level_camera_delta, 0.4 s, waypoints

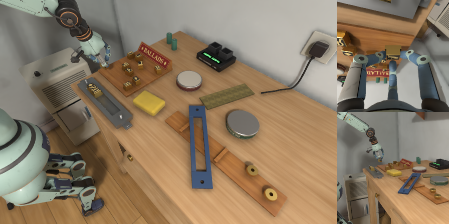R -275 499 688, 16 94 30, -43 -20 88, 22, tips 0 -23 146, 20 14 147, -9 5 142. Base. Camera 1577, 0 78 63, 100 0 0

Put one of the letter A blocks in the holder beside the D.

R501494447489571508484t500508497i490488494m499500499
